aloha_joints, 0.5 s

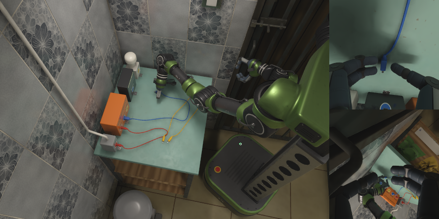R joints -34 -43 143 -64 -43 -95, 377 -140 955, 67 18 -72, -73 32 -60, 24, tips 0 -21 130, 12 20 130, -12 20 130. L joints -11 39 47 -32 -108 -44, 664 181 797, 14 6 -99, -59 81 -3, 24, tips 0 21 130, 12 -20 131, -12 -20 131. Torso joints 609. Base. Camera 36 731 2156, 34 -32 -89, -71 -70 -2
[-0.184, 0.678, 0.822, -0.566, -1.893, -0.775, 0.19, 0.000, 0.021, 0.130, 0.012, -0.020, 0.131, -0.012, -0.020, 0.131, -0.600, -0.757, 2.501, -1.120, -0.749, -1.662, 0.19, 0.000, -0.021, 0.130, 0.012, 0.020, 0.130, -0.012, 0.020, 0.130, 0.609, 0.000, 0.000, 0.000]

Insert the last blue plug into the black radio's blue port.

[-0.183, 0.758, 0.611, -0.547, -1.813, -0.719, 0.19, 0.000, 0.021, 0.130, 0.012, -0.020, 0.131, -0.012, -0.020, 0.131, -0.596, -0.755, 2.500, -1.114, -0.746, -1.667, 0.19, 0.000, -0.021, 0.130, 0.012, 0.020, 0.130, -0.012, 0.021, 0.131, 0.609, 0.000, 0.000, 0.000]
